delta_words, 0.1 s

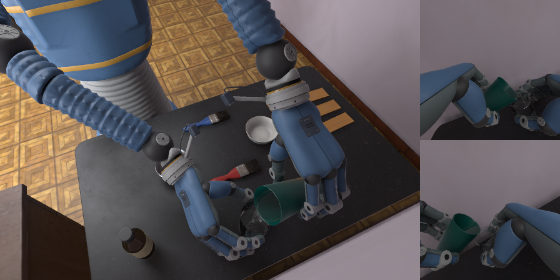R 89 648 175, 88 47 -7, -8 0 -100, 71, tips 26 24 198, 37 121 199, 7 122 200, -22 117 193. L 178 569 215, 3 97 -26, -49 24 84, 69, tips 27 -26 198, 37 -121 200, 7 -120 200, -22 -115 193. Camera 722, -3 83 55, 100 4 0

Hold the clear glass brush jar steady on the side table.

R right 0 tipaway 0 close 15t500522497i500488498m500492498r500499500 L right 4 down 8 away 2 tipnear 5 tipleft 10 close 15t501477497i500512497m500508498r500502499
